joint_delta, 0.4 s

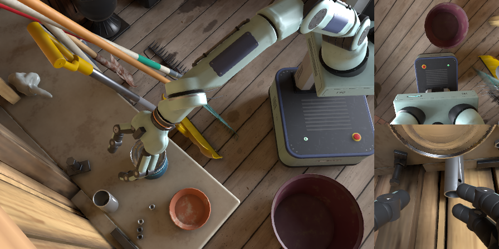R joints 41 24 -15 61 -26 39 -88, 506 -938 1099, 34 -63 -70, 87 49 -2, 59, tips 0 -48 177, 15 36 178, -15 33 178. L joints -47 42 -19 33 -73 158 51, 531 -27 1282, 0 0 -100, 0 -100 0, 152, tips 0 92 177, 15 -91 178, -15 -91 178. Torso joints 433. Camera 769 -769 1990, -38 1 -93, 4 100 -1

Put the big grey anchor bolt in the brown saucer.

R598536523485564351524481t500513500i500493499m500497500 L500500500499499501499500
